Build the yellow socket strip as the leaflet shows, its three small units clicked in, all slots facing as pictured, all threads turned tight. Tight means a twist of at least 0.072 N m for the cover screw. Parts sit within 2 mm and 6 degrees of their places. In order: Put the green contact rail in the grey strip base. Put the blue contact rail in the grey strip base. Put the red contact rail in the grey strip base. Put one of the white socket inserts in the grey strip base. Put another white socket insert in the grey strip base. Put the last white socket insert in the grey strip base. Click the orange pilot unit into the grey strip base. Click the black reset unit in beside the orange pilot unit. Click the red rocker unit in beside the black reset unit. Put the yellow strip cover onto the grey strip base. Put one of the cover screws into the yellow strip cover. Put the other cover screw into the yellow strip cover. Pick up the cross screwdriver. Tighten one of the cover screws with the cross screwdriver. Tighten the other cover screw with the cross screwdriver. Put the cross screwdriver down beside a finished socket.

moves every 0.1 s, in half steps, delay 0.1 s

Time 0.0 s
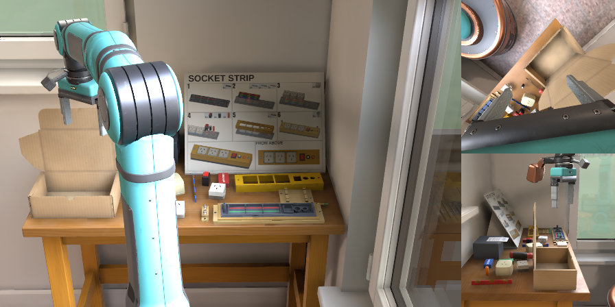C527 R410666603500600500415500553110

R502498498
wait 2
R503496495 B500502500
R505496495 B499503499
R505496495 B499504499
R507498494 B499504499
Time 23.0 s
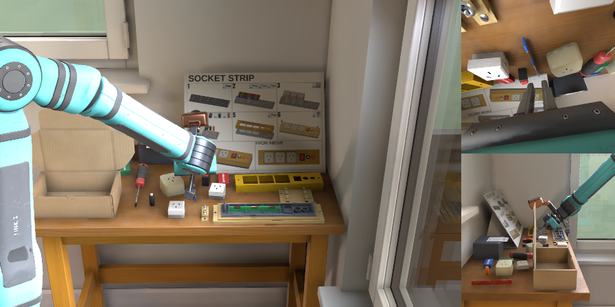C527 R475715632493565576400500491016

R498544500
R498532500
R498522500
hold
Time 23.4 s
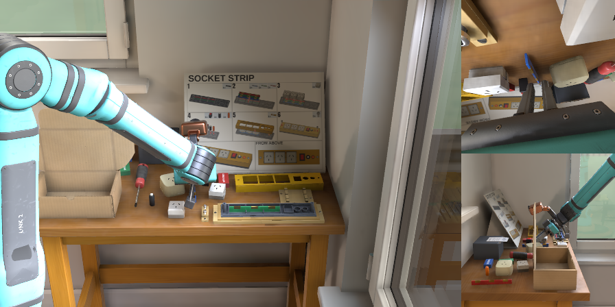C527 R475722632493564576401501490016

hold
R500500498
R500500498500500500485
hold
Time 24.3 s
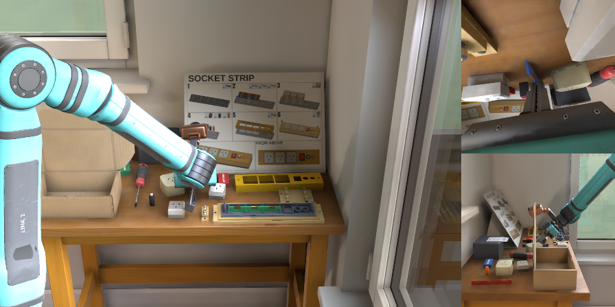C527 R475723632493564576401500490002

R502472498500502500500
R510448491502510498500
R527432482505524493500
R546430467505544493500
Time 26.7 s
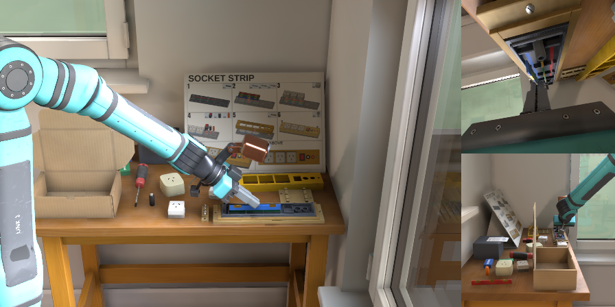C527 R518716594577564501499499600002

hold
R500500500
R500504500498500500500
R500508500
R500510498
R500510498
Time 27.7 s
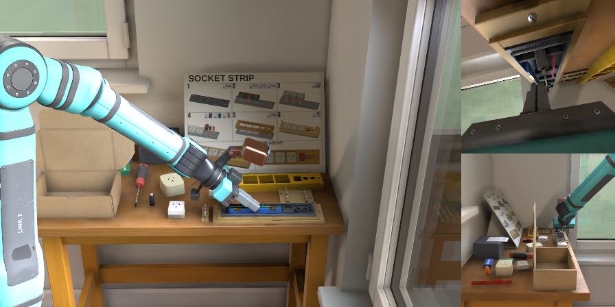C527 R519719594577564501499500600002

hold
R500500498
R500500498
hold
hold
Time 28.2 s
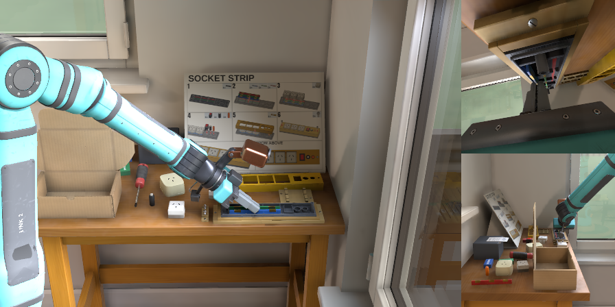C527 R519720594576565501499500600002

R500500498500500500510
R500498500500500500506
hold
hold
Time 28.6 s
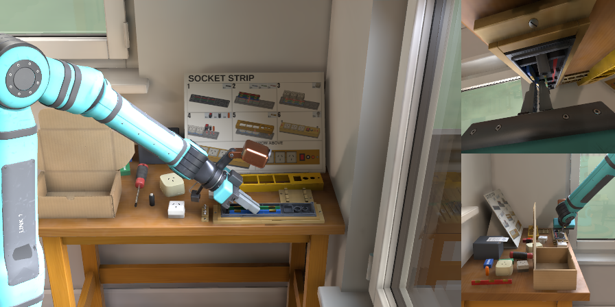C527 R519720594576565501499500600006

R498496498500500498504
hold
hold
hold
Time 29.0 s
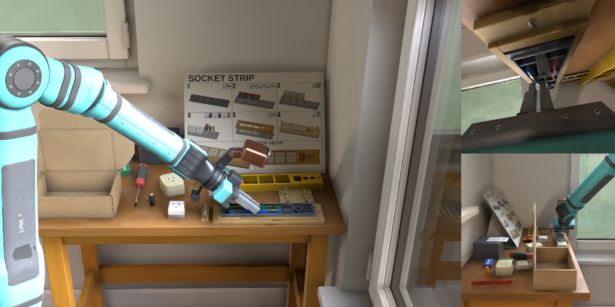C527 R519720594577564501499501600009

hold
hold
R500486500
R498472500
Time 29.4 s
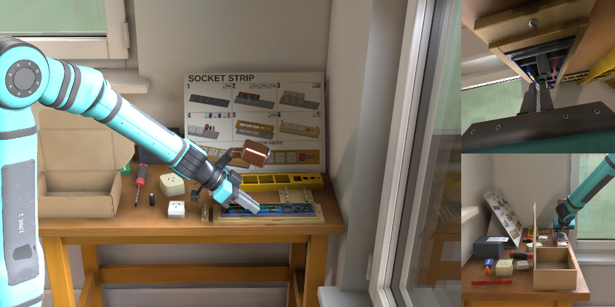C527 R519720594577564501499501600009

R488452511501500504500
R473436527501500506500
R448432553501498514500
R425438574501496520507
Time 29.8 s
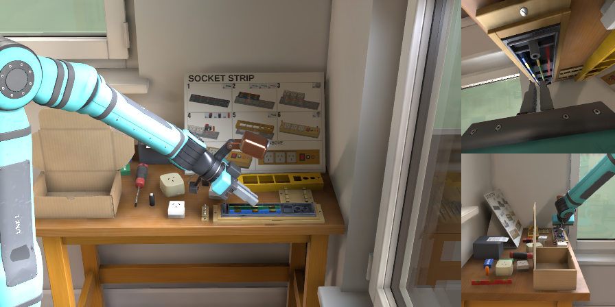C527 R517714596576566501499500600009

R404448593500494527500
R393454600498492529500
R388460603497488531500
R384464604497484533500
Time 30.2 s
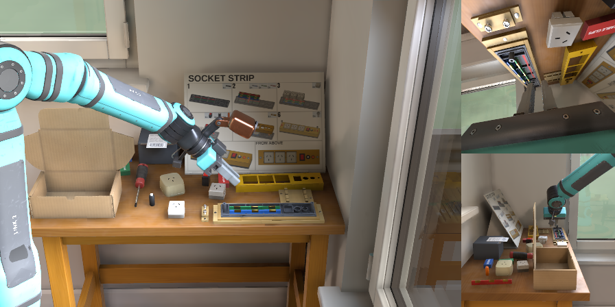C527 R504706610567574502496501600016

R380468603498480535500
R377470602498478535500
R373474599496474536500
R370478595494470536500
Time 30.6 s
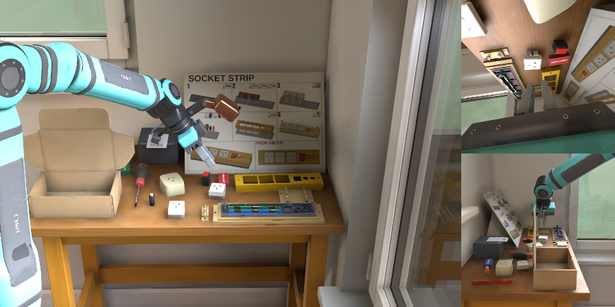C527 R486701625552585506487501599016

R365488590493466534500
R362494587493462532500
R358502581490458529500
R357510573488454527500
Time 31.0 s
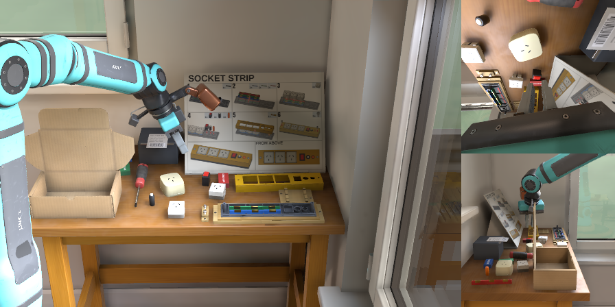C527 R466699639536593511469501595016

R355516566486452528500
R354522554484450528500
R353528537482452529500
R353532523480456531500
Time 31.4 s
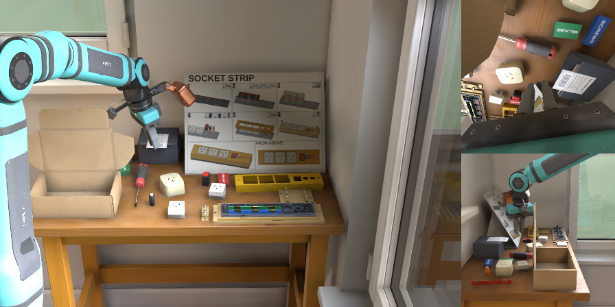C527 R444702650520598510447502585016

R353536504475460532500
R351538486469464536500
R352538472465464535500
R354538461462462533500
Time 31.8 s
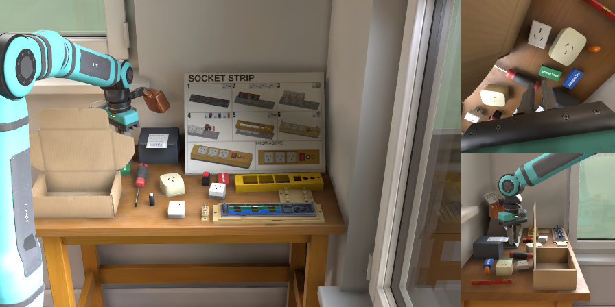C527 R419708651500600497428502570016

R360534460462454529500
R364530463463444527500
R373528475466432520500
R385526489473422516500
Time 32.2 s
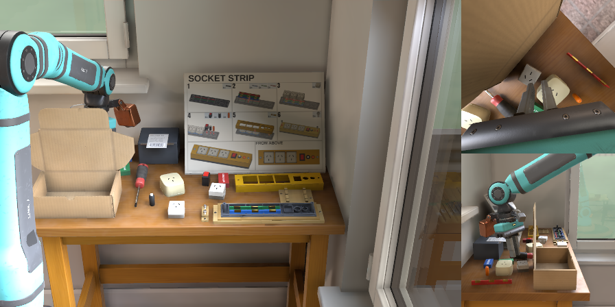C527 R401712646490597479414503551016

R398524505480418511500
R411522516487420507500
R431516520495434503500
R451512519498450502500
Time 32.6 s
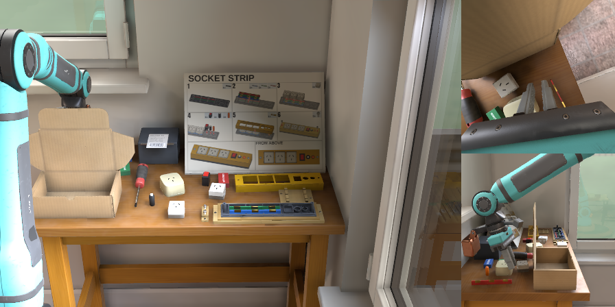C527 R384717648498594466400501507016

R469506515500466502500
R480504511500478502500
R487500507
R492498502500494500500
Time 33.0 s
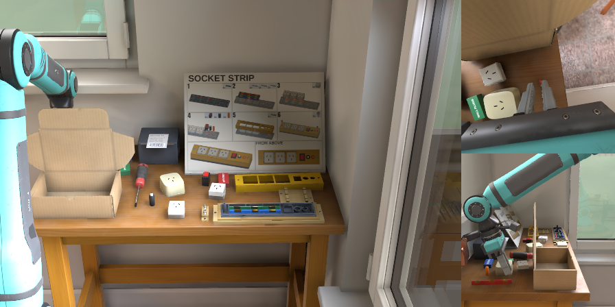C527 R380718650503594466400500493016

hold
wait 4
R502498498
R503498495
hold
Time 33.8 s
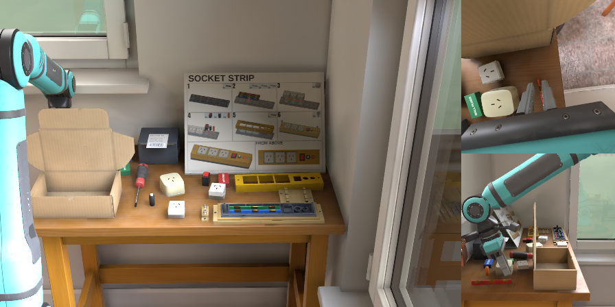C527 R379718650503594466400500491016

hold
hold
hold
R500512500
R498526500502498502500
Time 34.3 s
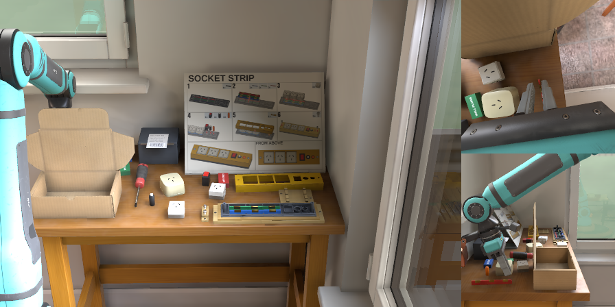C527 R380718650503594466400500491016

R498532500
R498528500
R500520498
R500514498
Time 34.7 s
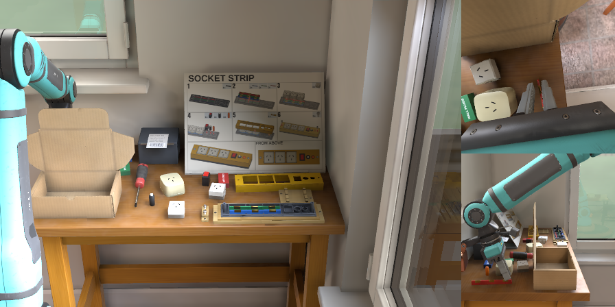C527 R379723650503594466400500490016

hold
hold
hold
R502498498500500500485
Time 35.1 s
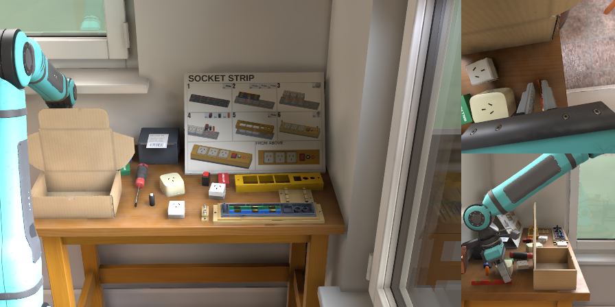C527 R379724650503594466400500490016

hold
hold
hold
hold
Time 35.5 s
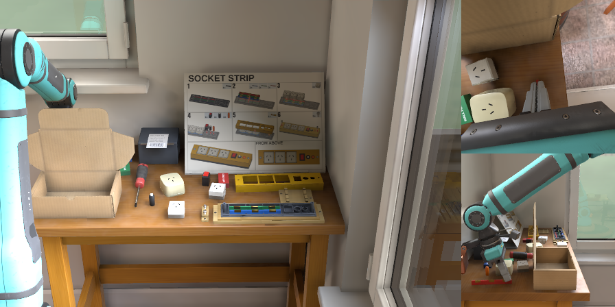C527 R380724650503594466400500490002

hold
R500486498
R501472496500502500500
R508450482494508501500
R521432467488518501500
R543420447478532503500
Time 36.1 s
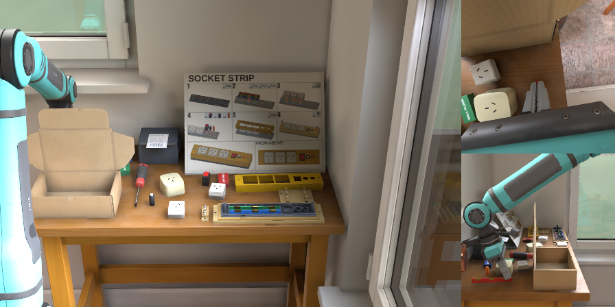C527 R380720649502594465400499492002

R567416436474548504500
R593418440478558503500
R610424452485564499500
R622432470493566495500
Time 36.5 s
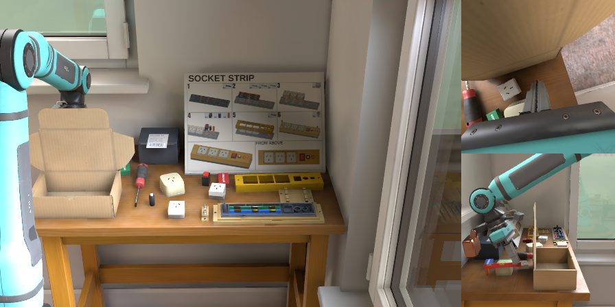C527 R388710642493590456401498512002

R629442483498568492500
R634454492506570490500
R637460498512572489500
R641470499518574488500
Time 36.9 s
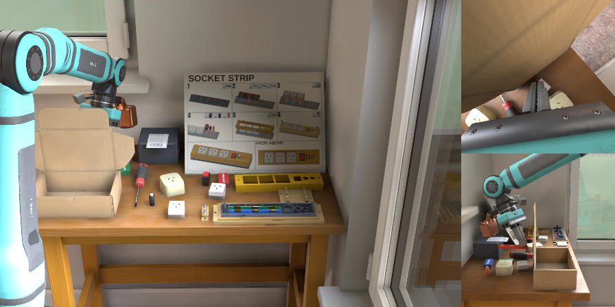C527 R407701638480589459411501546002

R645480498520574487500
R645492490518568488500
R643502480514560489500
R642512468508550492500
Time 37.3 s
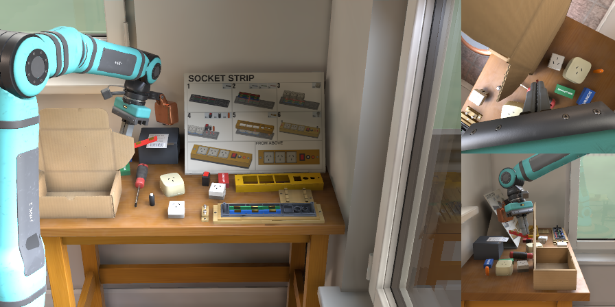C527 R428697638472593476435500576002

R642520456505540493500
R639526446501534496500
R638530440500532498500
R635532435498532498500
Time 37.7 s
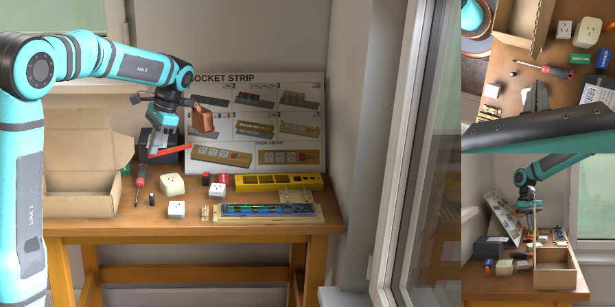C527 R449700632471595487455499589002

R634534431498532500500
R634534429498530500500
R631536427500530500500
R631538427500530498500
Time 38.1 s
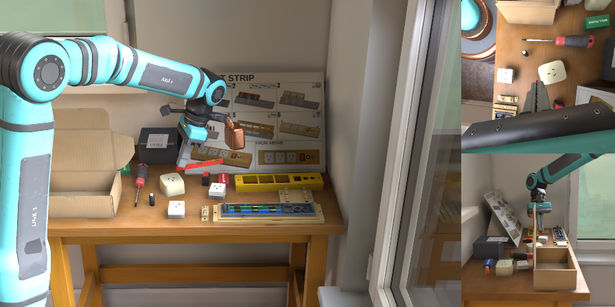C527 R472705621468594492473499596002

R629540426500530498500
R623540427500528498500
R614540431500526500500
R592536442498522500500
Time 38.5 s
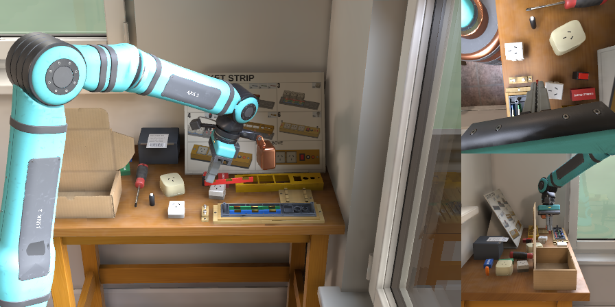C527 R491711610467594497488499599002

R568530456498516500500
R546522469498510500500
R530516479500508500500
hold
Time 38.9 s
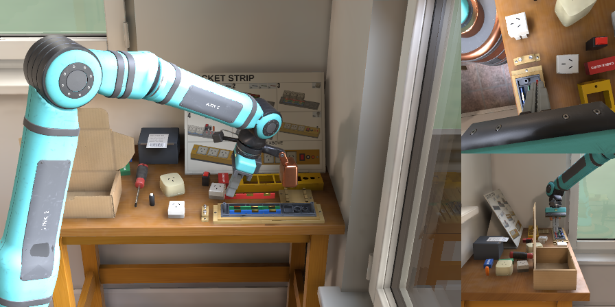C527 R501716604466594499497500600002

hold
hold
R500498498
hold
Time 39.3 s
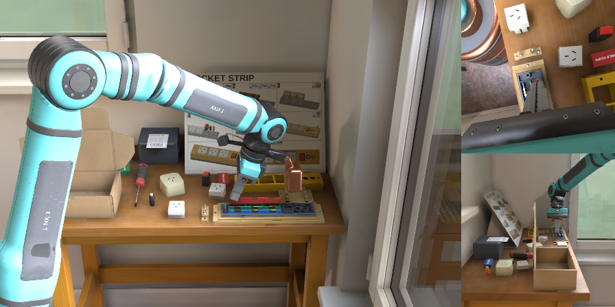C527 R503717602466594500499500600002

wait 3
R496498501
hold
hold
R496500501
R497502503
R497506503
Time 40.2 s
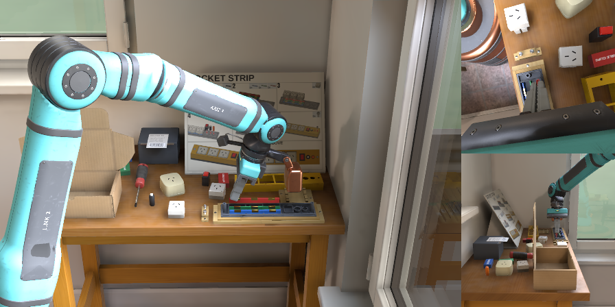C527 R503717602466594500499500600002

R498510500
R498512500
R498512500
R498512500
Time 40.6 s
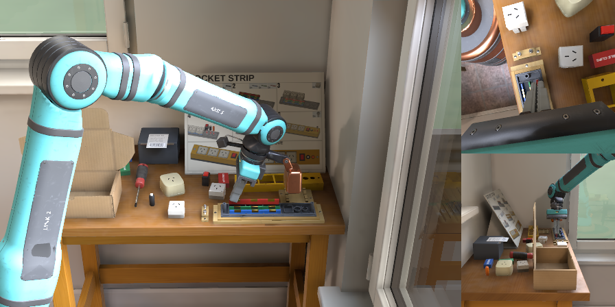C527 R503719603466594500499500600002

R498512500
R498512500
hold
hold
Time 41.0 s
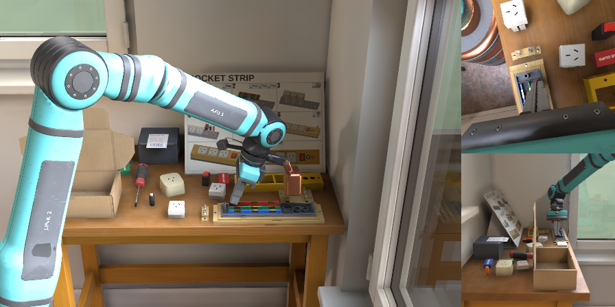C527 R503721603466594500499500600002

hold
hold
R498498500500498498510
R498498500500498498506
R498496500
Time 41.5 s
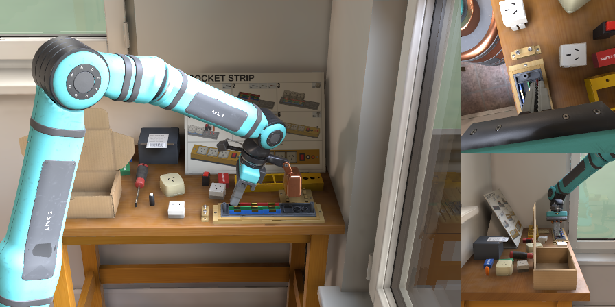C527 R503721603466594500499500600012

R498494498500500500500
R498496498500500500504
hold
hold
